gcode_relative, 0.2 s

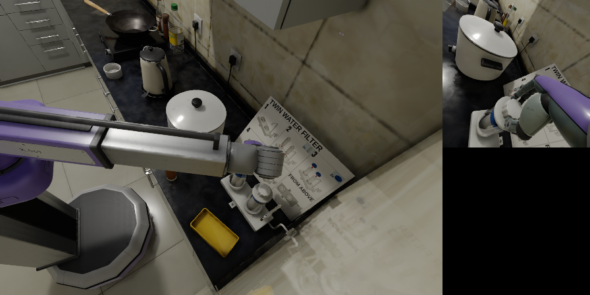R 741 -200 206, 0 1 -100, 42 91 1, 34, tips 15 21 122, 24 70 123, 6 69 123, -8 29 65, -17 31 56. Base. Camera 474 -479 812, 28 49 -83, 93 -35 12

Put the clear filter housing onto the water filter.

G91 G1 X-0.3 Y0.2 Z-0.9 A0.0 B0.0 C-6.6 S18.3
M100 (thumb) 0.0 1.2 -1.1
M100 (index) -0.2 -1.6 -1.0
M100 (middle) 0.0 -2.5 -1.7
